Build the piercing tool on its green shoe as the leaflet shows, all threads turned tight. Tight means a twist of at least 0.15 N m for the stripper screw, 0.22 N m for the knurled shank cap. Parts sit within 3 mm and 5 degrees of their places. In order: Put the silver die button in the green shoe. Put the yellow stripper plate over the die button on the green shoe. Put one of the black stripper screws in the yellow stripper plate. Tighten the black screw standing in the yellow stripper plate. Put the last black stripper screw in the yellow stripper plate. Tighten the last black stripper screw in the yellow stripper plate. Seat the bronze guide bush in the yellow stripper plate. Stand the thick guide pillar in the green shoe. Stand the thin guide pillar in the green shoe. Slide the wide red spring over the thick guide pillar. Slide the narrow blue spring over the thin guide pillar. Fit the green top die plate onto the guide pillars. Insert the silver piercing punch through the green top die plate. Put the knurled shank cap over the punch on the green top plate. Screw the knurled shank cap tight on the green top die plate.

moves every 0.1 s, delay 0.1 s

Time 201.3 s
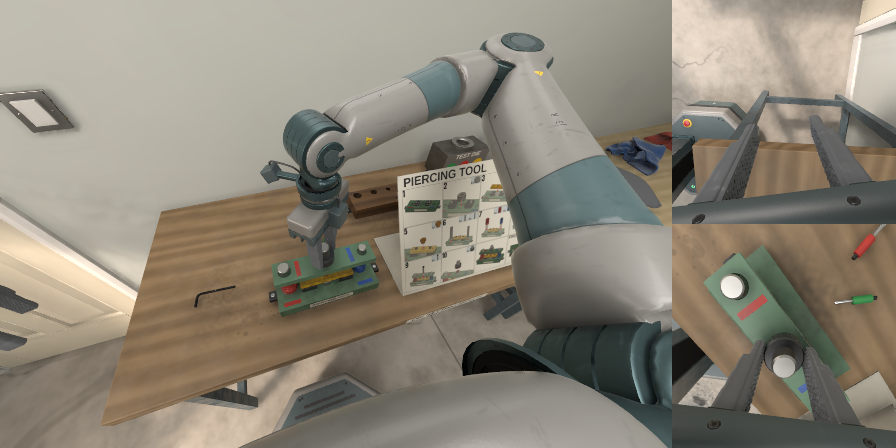C548 R492608317500600501555499584045e568530353 L357609281500600500452500588060e334540199 E483548

R501500499499574500500e499489497
R501500499500575500500
R501500499500575500500
R501500499500575500500e500487497
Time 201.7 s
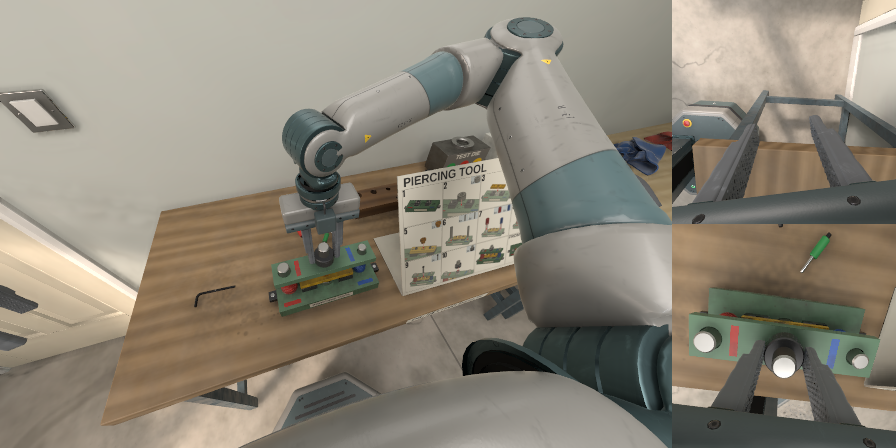C548 R492608317501600500598499518045e567526352 L357609281500600500452500588060e334540199 E483548

R501500499500575500500
R501500499500575500500
R501500499501575500500e498486496
R501500499501575500500
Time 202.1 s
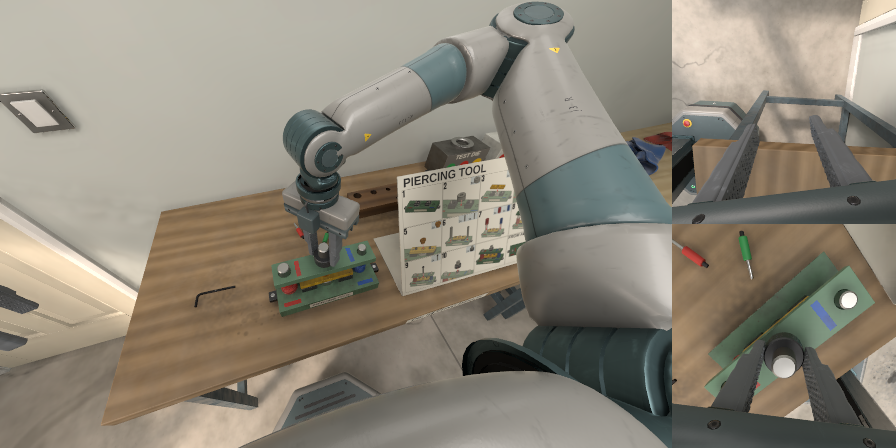C548 R492608317500600500579499438045e567522351 L357610281500600500452500588060e334540199 E483548

R501500499501575500500e497484495
R501500499501575500500
R501500499501575500500e497484495
R501500499501574500500
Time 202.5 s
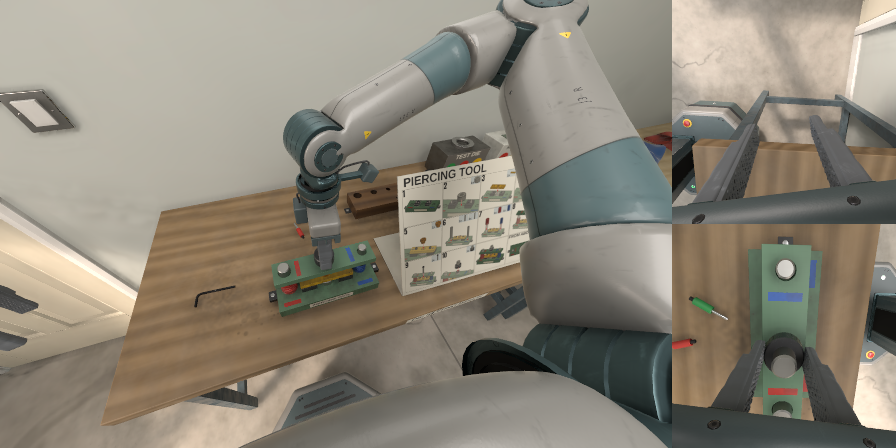C548 R492608317500600500507500400045e567517349 L357609281500600500452500588060e334540199 E483548

R501500499501575500500e496483494
R501500499501576500500
R501500500501578499500e494482493
R501500500501578499500
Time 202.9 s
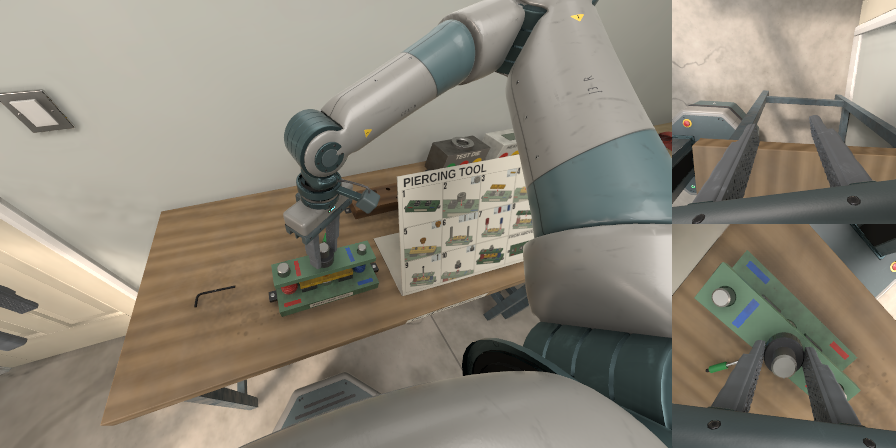C548 R492608316500600499430499428045e566512347 L357609281500600500452500588060e334540199 E483548

R501501500501579499500e493481493
R501501500500579499500
R501501500500579499500e490479491
R501501500500578499500
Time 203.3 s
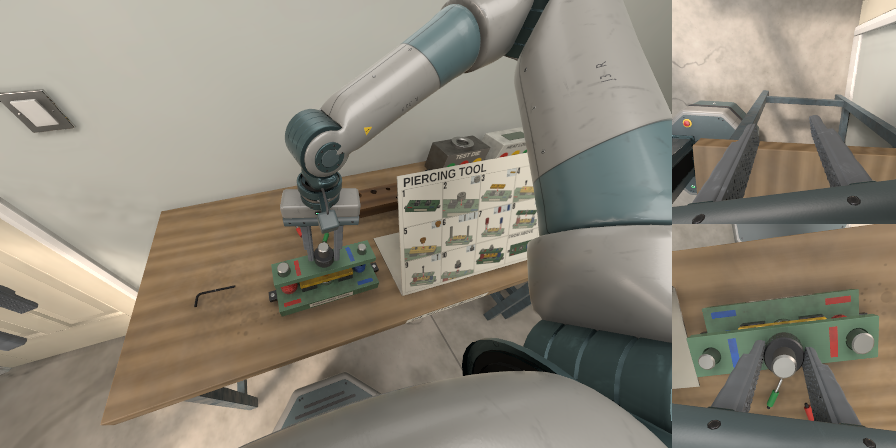C548 R492608317499600500400499508045e565507345 L357609281500600500452500588060e334540199 E483548

R501501499500567499500
R501501499500544499500
R501501499500522499500
hold
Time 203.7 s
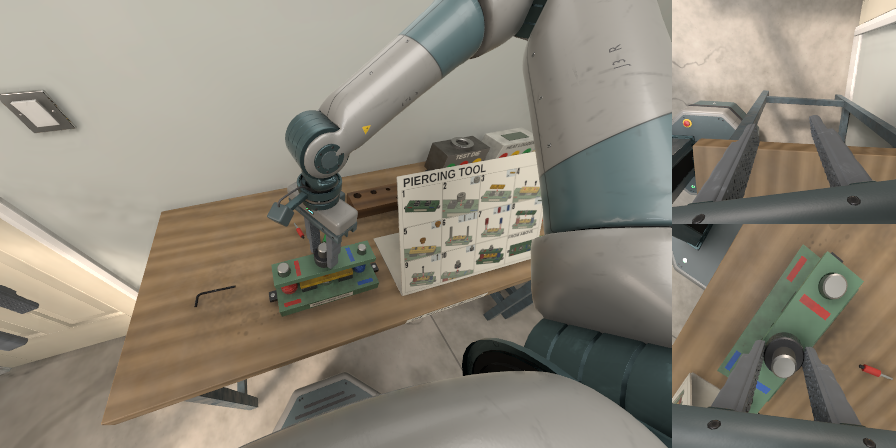C548 R492608317500600500434500575045e563501342 L357610281500600500452500588060e334540199 E483548

hold
hold
R501500499499500500510
hold
hold
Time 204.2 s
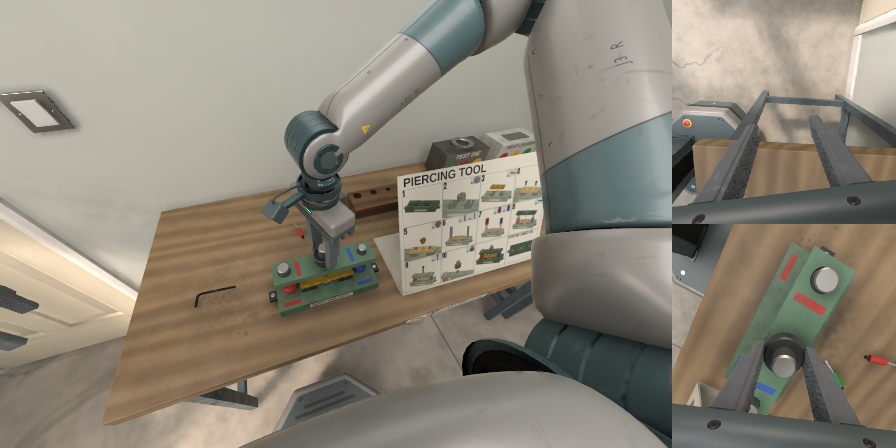C548 R492608317500600500439500580045e562500342 L357609281500600500452500588060e334540199 E483548

hold
hold
hold
hold
R502500500
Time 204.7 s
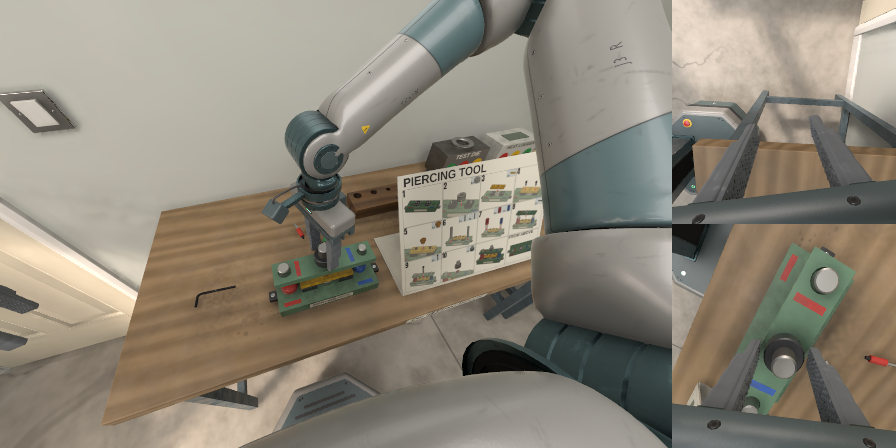C548 R492608317500600500439500579055e563500342 L357609281500600500452500588060e334540199 E483548

R502500500500497500500
R502500500500478500500
R501499499500454500500e502511506
R501499499500434500500
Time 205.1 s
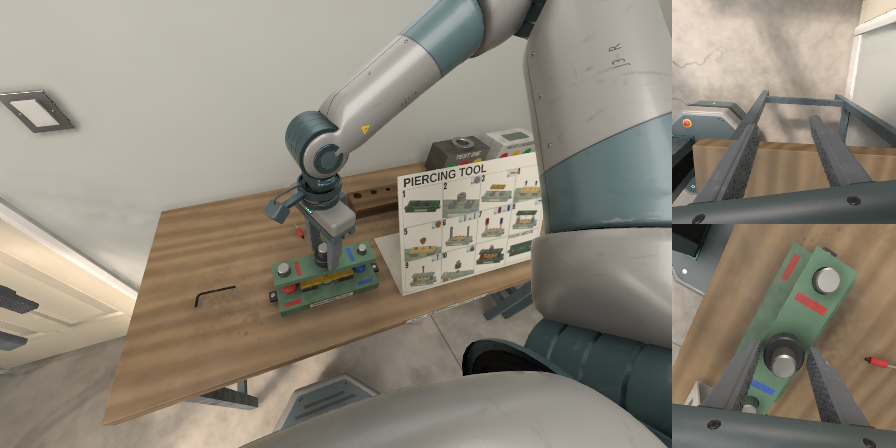C548 R492608317500600500435500576055e563501342 L357609281500600500452500588060e335540199 E483548

R501499499500425500500
R501500499500422500500e505520510
R501499499500422501500
R502499499500422501500e505518507
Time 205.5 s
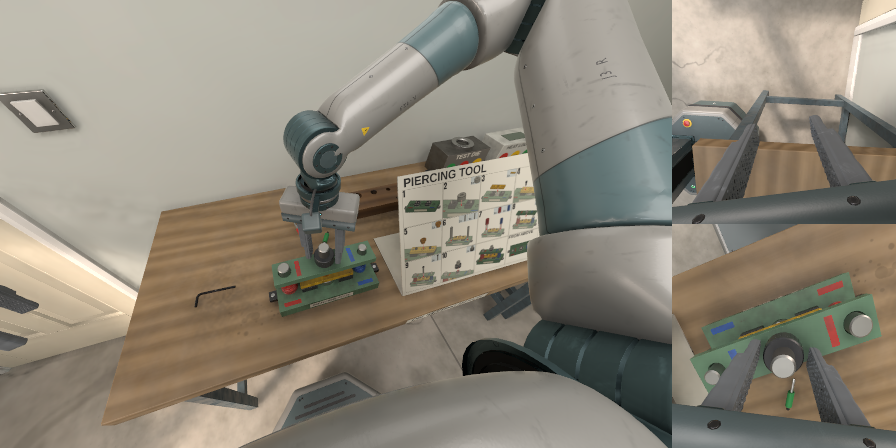C548 R492608317501600500400501509055e564507345 L357609281500600500452500588060e335540199 E483548

R502499499500422500500
R501499500500421500500e502516507
R501500500500421500500
R501500500500423501500
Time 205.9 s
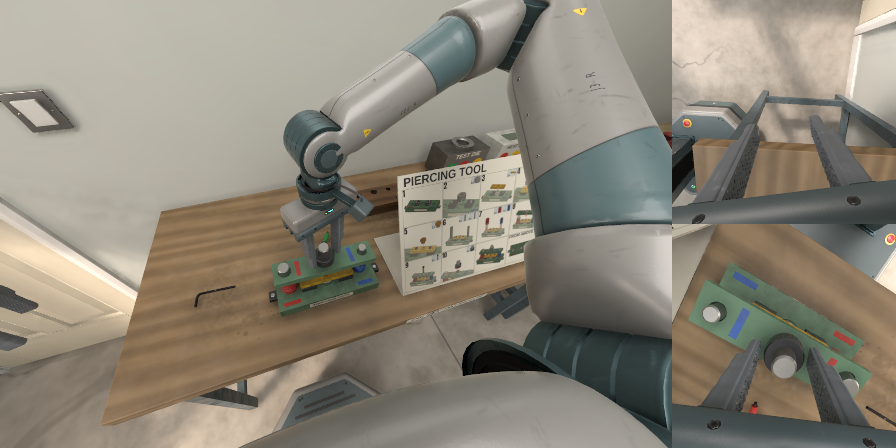C548 R492608317501600500429500429055e566512347 L357609281500600500452500588060e334540199 E483548

R502500499500424500500e502517506
R502499499500425500500
R501499499500425500500e501514505
R501499499499425500500
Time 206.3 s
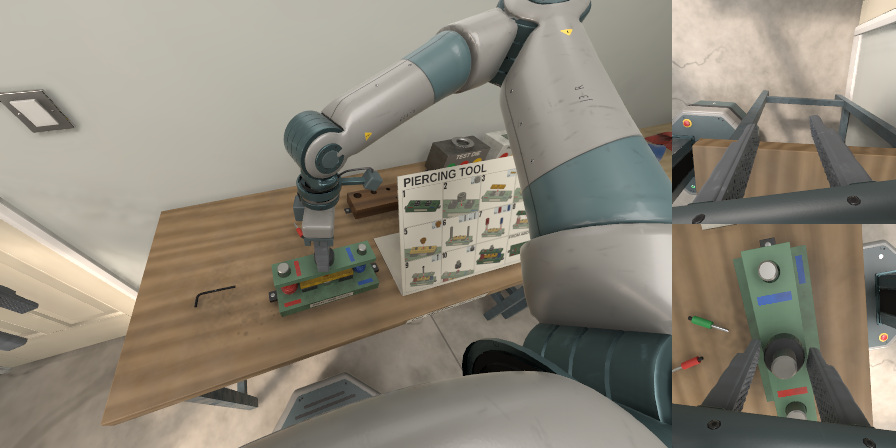C548 R492608317500600500507500400055e567517349 L357609281500600500452500588060e334540199 E483548

R501499499499425500500e502514505
R501500499500426500500
R501500499500426500500
R501500499500426500500e501514504
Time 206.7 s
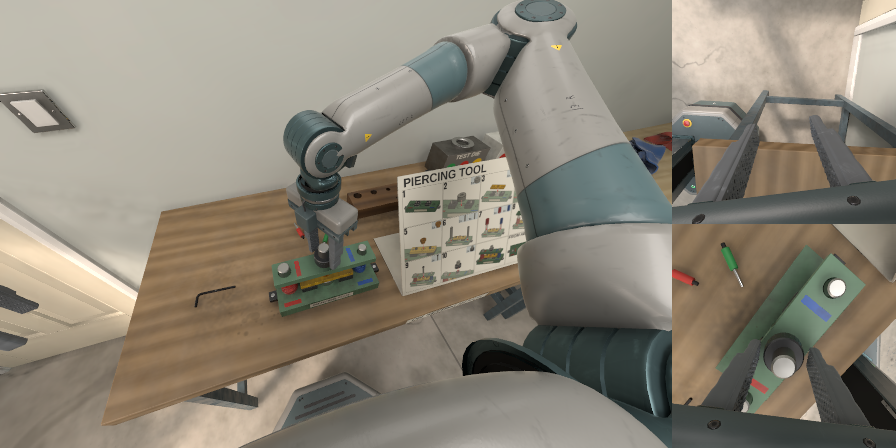C548 R492608317500600500579500439055e568522351 L357610281500600500452500588060e334540199 E483548

R501499500500425500500
R501499500500425500500e501512503
R502499499500425500500
R501499499500425500500e499512503
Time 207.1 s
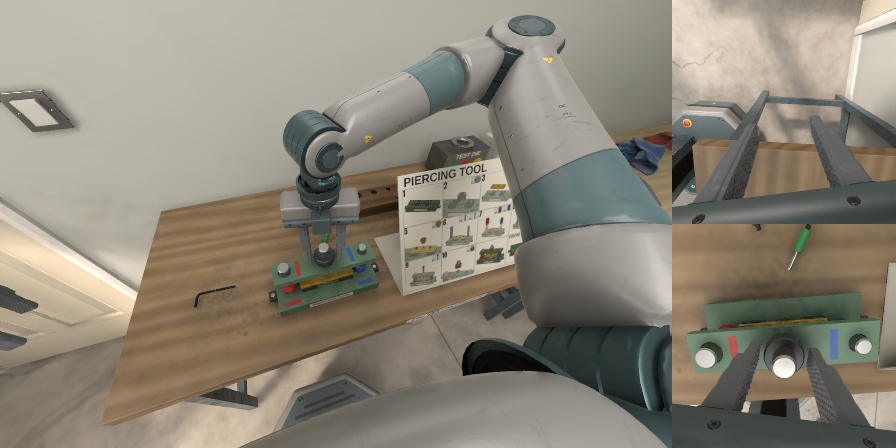C548 R492608317500600500598500518055e568527352 L357609281500600500452500588060e335540199 E483548

R502500499500425500500
R501499500500432500500
R501499499500453500500e500508502
R501499500
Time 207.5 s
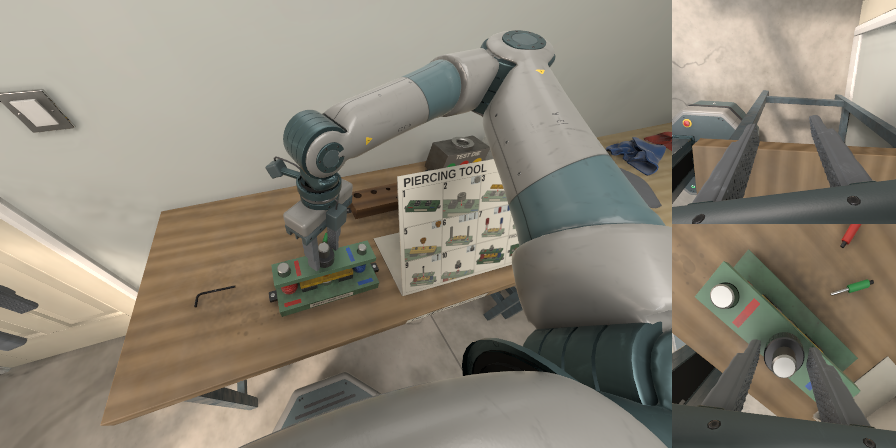C548 R492608316500600500553500585055e568531353 L357609281500600500452500588060e335540199 E483548

hold
hold
hold
R501499499500500500460
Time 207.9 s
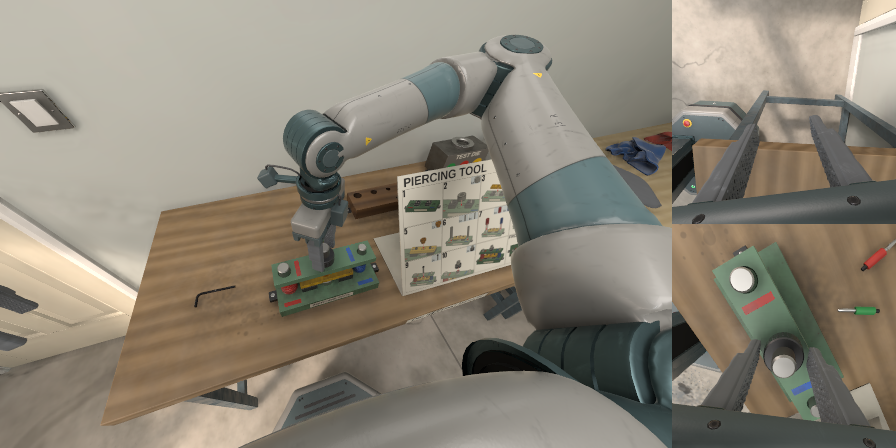C548 R492608317500600500534500594055e568532353 L357609281500600500452500588060e335540199 E483548

R501499499500500500460
R501499499500500500460
R501499499500500500490
R501499499500501500490
R501499499500517500490
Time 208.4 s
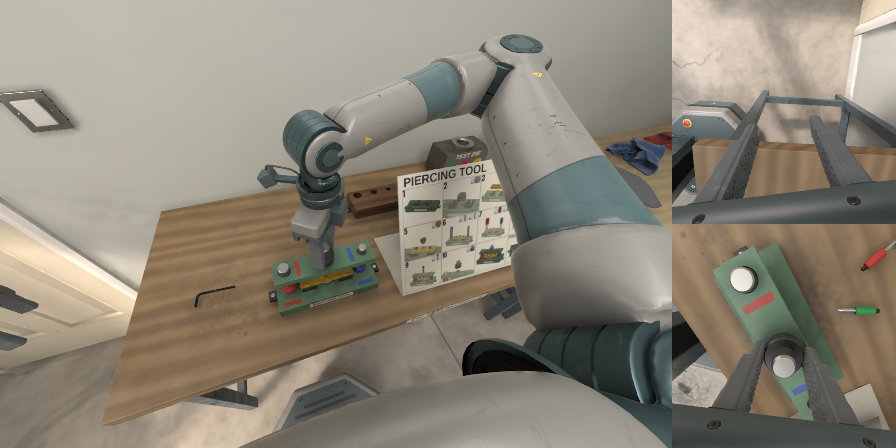C548 R492608317500600500534500594044e568531353 L357609281500600500452500588060e334540199 E483548

R502500499500539500500e501494499
R502500499500560500500
R502500499500570500500e500488497
R502500499500574500500
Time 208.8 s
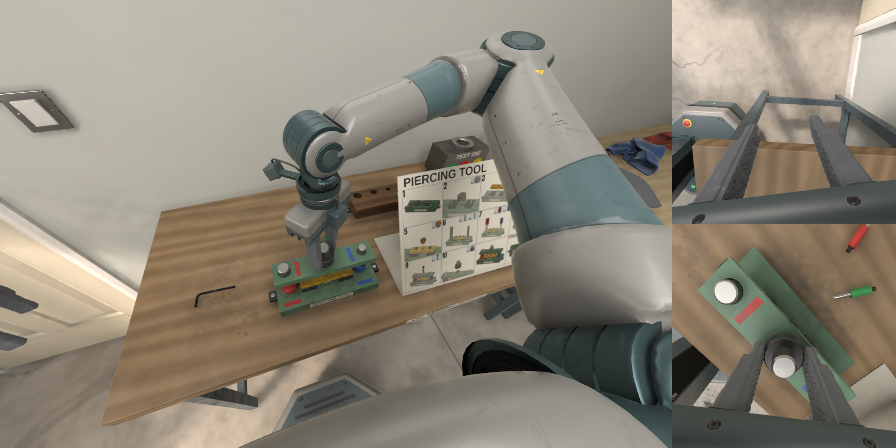C548 R492608317500600500563500578044e568530353 L357609281500600500452500588060e334540199 E483548

R502500499500574500500
R502500499500574500500e499488497
R502500499500574500500
R502500499500575500500
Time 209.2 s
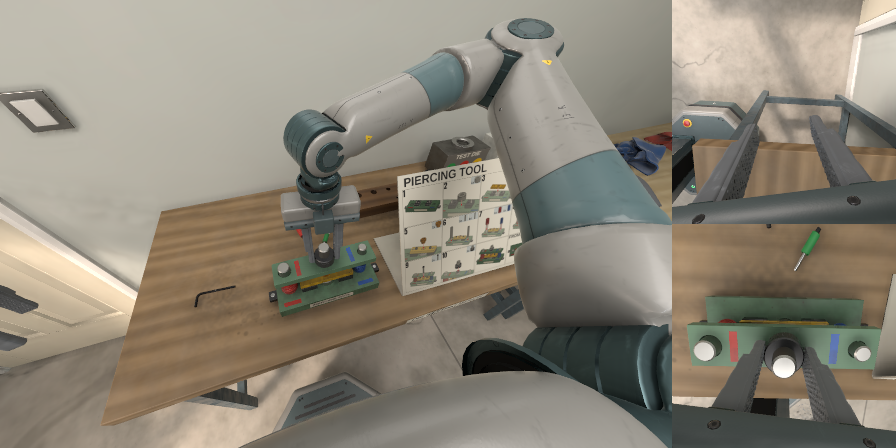C548 R492608317500600500600500507044e568526352 L357609281500600500452500588060e335540199 E483548

R502500499500575500500e498487496
R502500499500575500500
R502500499500575500500e497485495
R502500499500575500500
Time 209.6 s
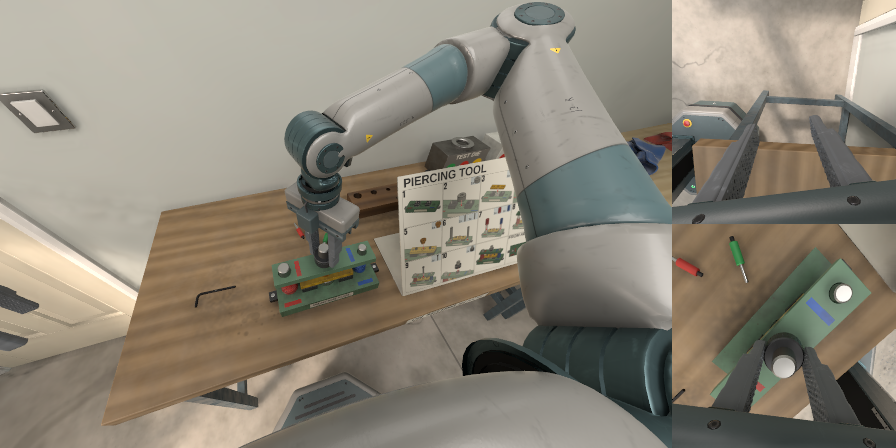C548 R492608317500600500572500430044e568522351 L357610281500600500452500588060e335540199 E483548

R501500499500575500500e496485495
R501500499500574500500
R501500499500574499500
R501500499500575499500e495485495
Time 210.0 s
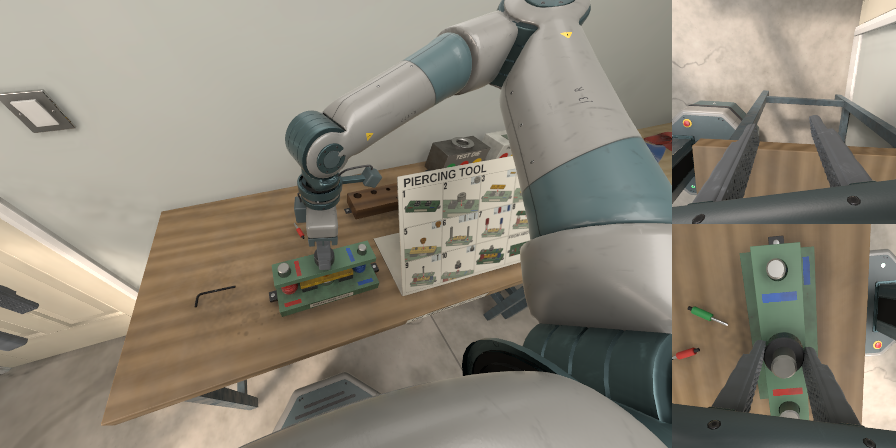C548 R492608317500600500496500400044e567517349 L357610281500600500452500588060e334540199 E483548

R501500499500576500500
R501500499500577500500e495483493
R501500499500578500500
R501501499500578500500e494482493
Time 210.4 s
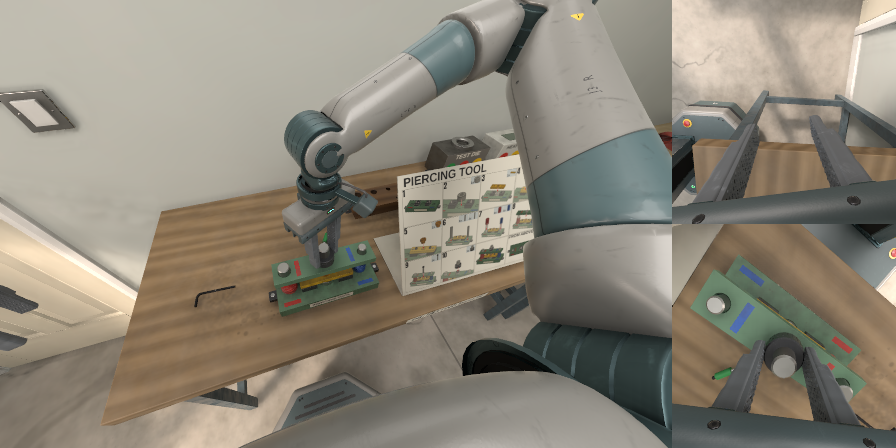C548 R492608317500600500423500436044e566512347 L357609281500600500452500588060e334540199 E483548

R501501499500578500500
R501501499500578500500
R501501499500578500500e493483492
R501501499500576500500
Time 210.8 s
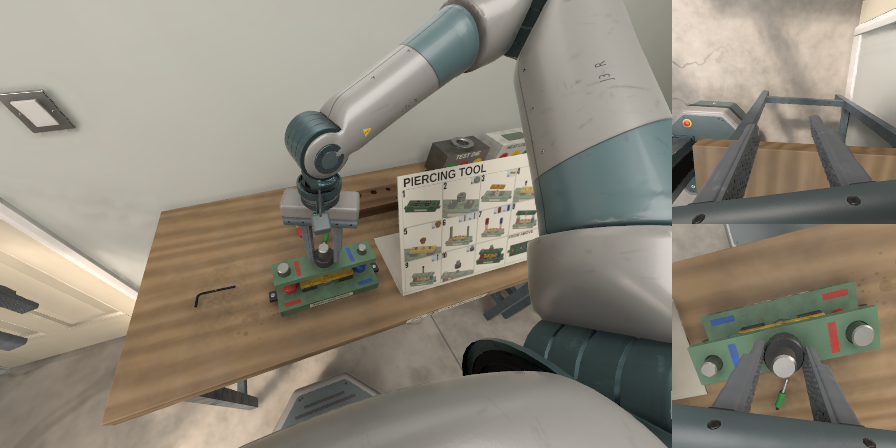C548 R492608317500600500402500519044e565506345 L357609281500600500452500588060e334540199 E483548

R501501499500557500500
R501501499500533500500
hold
hold
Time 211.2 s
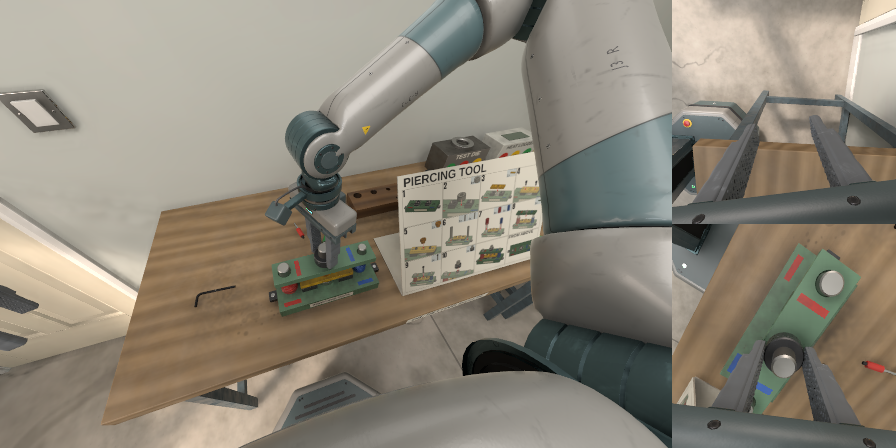C548 R492608317500600500436500577044e563501342 L357609281500600500452500588060e334540199 E483548

hold
hold
R501501499500500500511
hold
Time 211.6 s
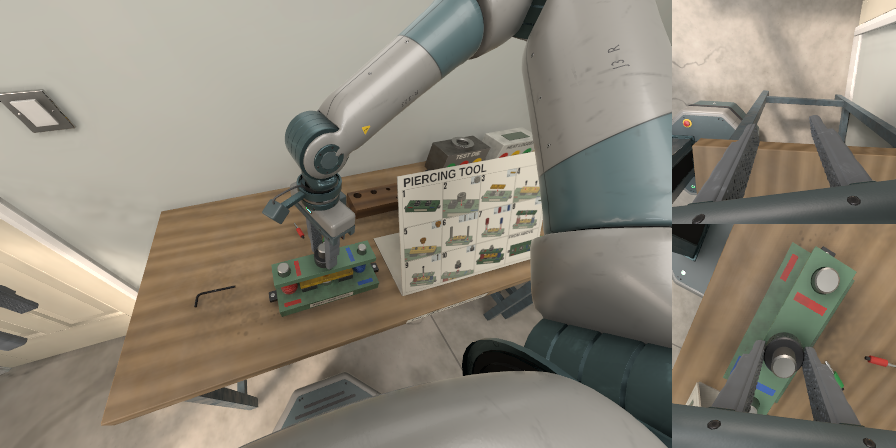C548 R492608317500600500439500579044e563501342 L357609281500600500452500588060e334540199 E483548

hold
R501499500500499500500
R502499499500488500500
R502499499500465500500e502508504
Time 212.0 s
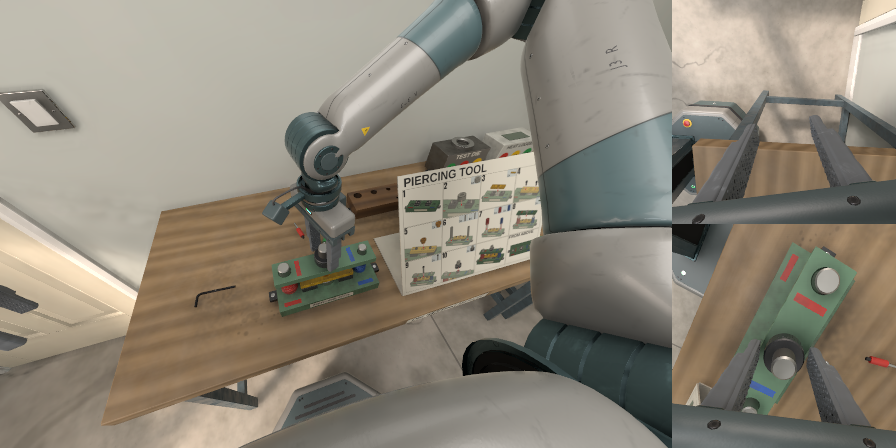C548 R492609316500600500439500579055e563501342 L357609281500600500452500588060e335540199 E483548

R502499499500443500500
R501499499500429500500
R501499500500424500500e505519509
R501499500500422500500
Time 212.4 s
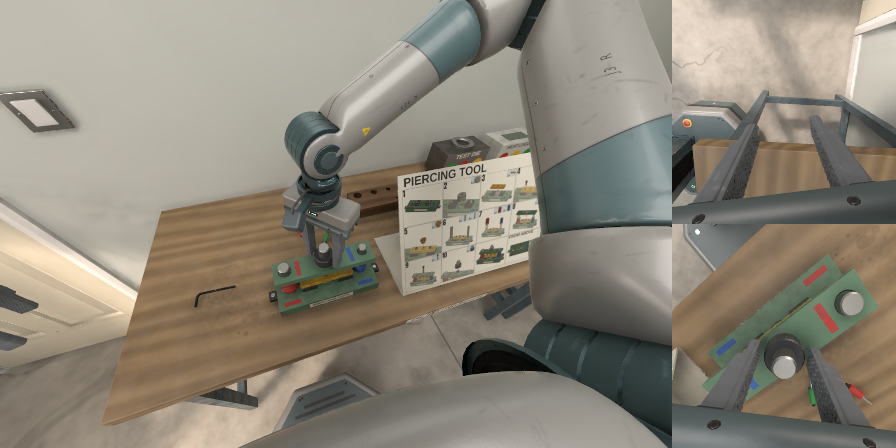C548 R492608316500600500409500540055e564505344 L357609281500600500452500588060e335540199 E483548

R501499500500422500500e504518508
R501499499500421501500
R501499499500422501500e504517507
R502500499500423500500
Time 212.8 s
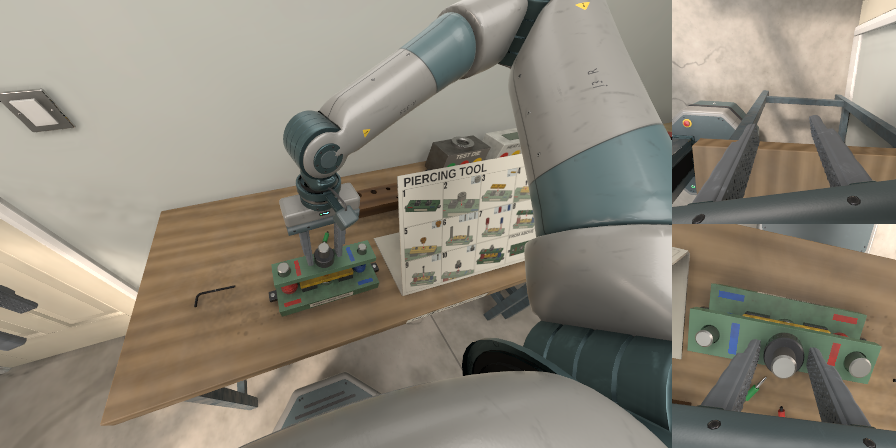C548 R492608317500600500410500456055e566511347 L357609281500600500452500588060e335540199 E483548

R501500499500424500500
R502500499500425500500e502516506
R501499500500425500500
R501499500500426500500
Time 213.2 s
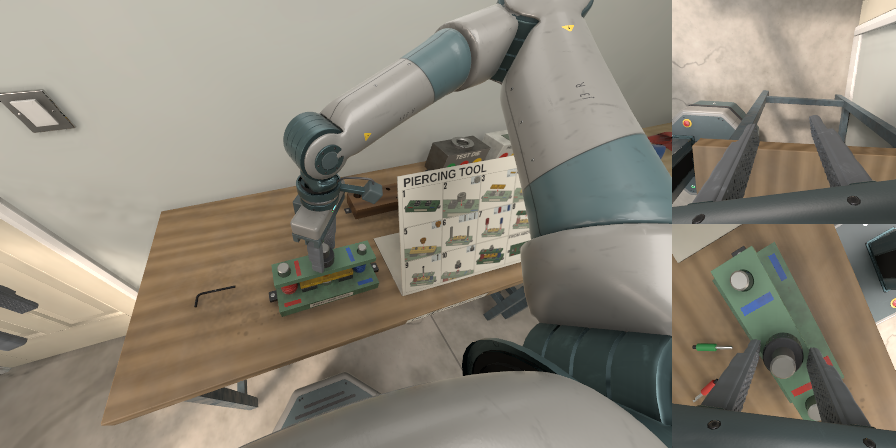C548 R492608316500600500475500403055e566516349 L357609281500600500452500588060e335540199 E483548

R501499499500425500500e502515505
R501500499499426500500
R501499499500425500500e502513504
R501499500500425500500
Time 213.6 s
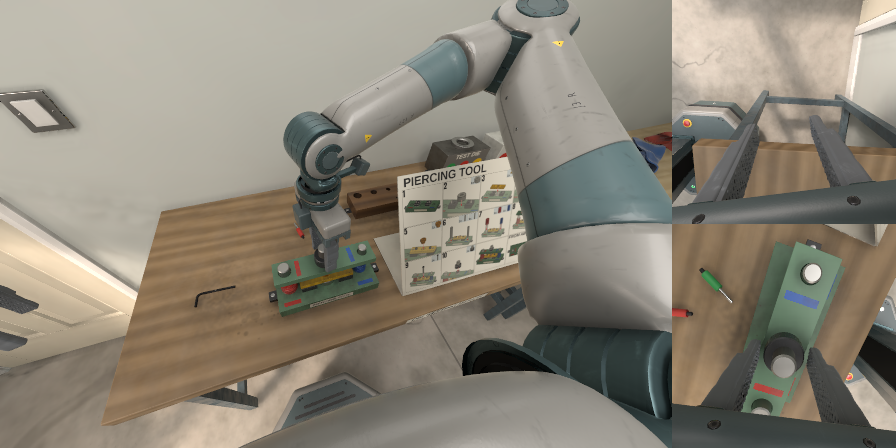C548 R492608316500600500555500417055e567521350 L357609281500600500452500588060e334540199 E483548

R501499499500425500500e501512504
R502500499500426500500
R501500499500426500500e501513504
R502500500500425500500
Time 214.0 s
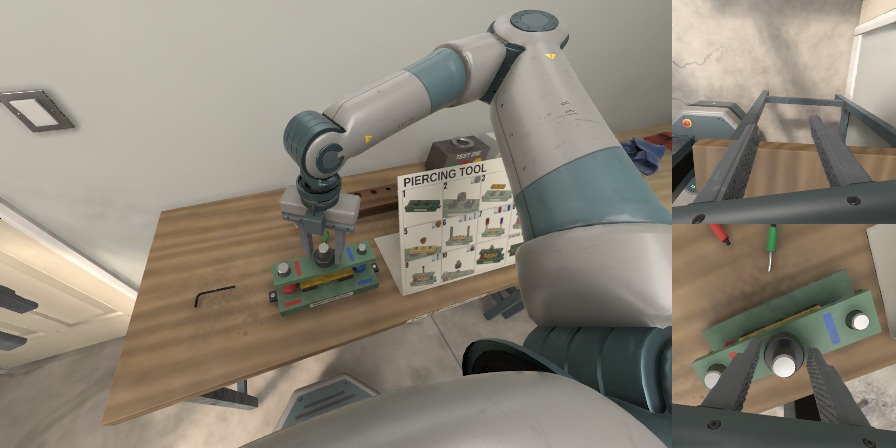C548 R492608316500600500599500485055e568525351 L357609281500600500452500588060e334540199 E483548

R501499500500425500500e500512503
R501499499500425500500
R501499499500426500500e500512503
R501499499500440500500
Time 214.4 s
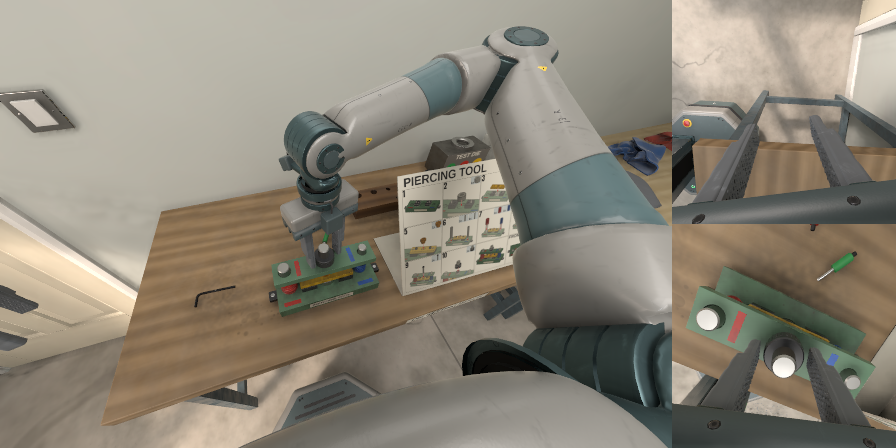C548 R492608317500600500577500564055e568529353 L357609281500600500452500588060e334540199 E483548

R502500500500462500500
R501499500
hold
hold
